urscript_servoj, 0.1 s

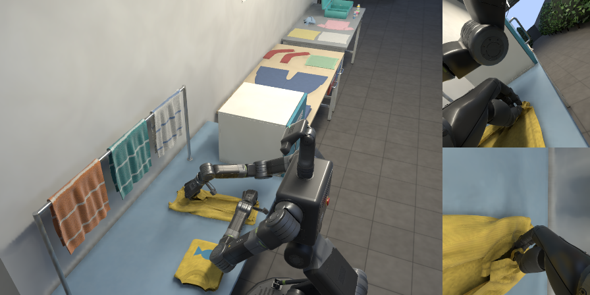R joints 51 16 -49 80 26 -78 -15, 587 -116 47, 15 -46 -87, 66 70 -26, 0, tips 12 54 118, 22 58 126, 4 61 128, -13 50 122, -28 51 109. L joints 45 11 -86 100 33 -26 11, 286 -221 26, 7 -49 -87, -12 86 -49, 0, tips 16 -46 122, 21 -59 126, 3 -53 124, -13 -50 121, -28 -51 109. Torso joints 291. Base. Camera -182 1198 1439, 34 -74 -58, -91 -41 -2
servoj([0.8988, 0.2834, -0.8572, 1.3959, 0.4613, -1.3701, -0.2672]) # right
rq_move(255) # right
set_thumb([0.012, 0.054, 0.118]) # right
set_index([0.022, 0.058, 0.126]) # right
set_middle([0.004, 0.061, 0.128]) # right
set_ring([-0.013, 0.050, 0.122]) # right
set_little([-0.028, 0.051, 0.109]) # right
servoj([0.7834, 0.1965, -1.5097, 1.7503, 0.5696, -0.4480, 0.1982]) # left
rq_move(255) # left
set_thumb([0.016, -0.046, 0.122]) # left
set_index([0.021, -0.059, 0.126]) # left
set_middle([0.003, -0.053, 0.124]) # left
set_ring([-0.013, -0.050, 0.121]) # left
set_little([-0.028, -0.051, 0.109]) # left
set_torso([0.291])
set_base([0.000, 0.000, 0.0000])

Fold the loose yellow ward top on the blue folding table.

servoj([0.8891, 0.2772, -0.8631, 1.3824, 0.4508, -1.3520, -0.2643]) # right
set_thumb([0.021, 0.078, 0.102]) # right
set_index([0.020, 0.030, 0.113]) # right
set_middle([0.005, 0.043, 0.119]) # right
set_ring([-0.013, 0.049, 0.122]) # right
servoj([0.7799, 0.2049, -1.5142, 1.7476, 0.5700, -0.4360, 0.1934]) # left
set_thumb([0.021, -0.079, 0.099]) # left
set_index([0.019, -0.030, 0.113]) # left
set_middle([0.004, -0.044, 0.119]) # left
set_little([-0.028, -0.052, 0.109]) # left
set_base([0.000, 0.000, 0.0002])
